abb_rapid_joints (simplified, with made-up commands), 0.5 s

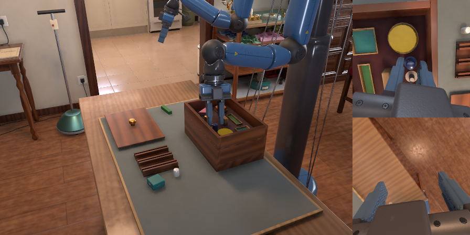R joints 18 2 121 0 -103 0, 471 -343 1022, 32 -11 -94, -31 -95 0, 94. L joints 11 -2 106 -16 -99 71, 422 340 918, 2 28 -96, 100 -9 0, 27. Torso joints 791. Base. Camera 726 1176 1436, -18 -85 -50, -98 21 -2
T_ROB_R: MoveAbsJ [18.0,1.7,120.6,-0.1,-102.6,-0.2], v10, fine, tool0;
T_ROB_R: g_MoveTo 94.0;
T_ROB_L: MoveAbsJ [10.5,-1.9,105.9,-15.9,-99.3,71.1], v10, fine, tool0;
T_ROB_L: g_MoveTo 26.5;
Set_torso [791.5];
Set_base [0.0,0.0,0.0];

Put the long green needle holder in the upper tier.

T_ROB_R: MoveAbsJ [18.0,1.7,120.5,0.0,-102.6,-0.2], v10, fine, tool0;
T_ROB_L: MoveAbsJ [3.7,1.2,111.6,-16.1,-109.8,78.3], v150, fine, tool0;
Set_base [0.1,0.0,0.0];
